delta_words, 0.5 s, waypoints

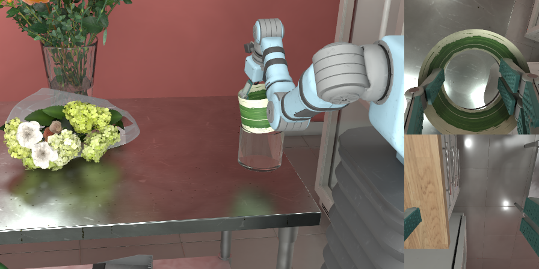R 775 643 1720, 0 100 0, -98 0 -17, 120. L 181 683 1664, -1 93 37, 89 -17 43, 71. Camera 869, 2 43 90, 100 -5 0

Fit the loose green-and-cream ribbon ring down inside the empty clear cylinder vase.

R left 1 tipaway 0 L right 2 down 5 tipleft 5 open 5
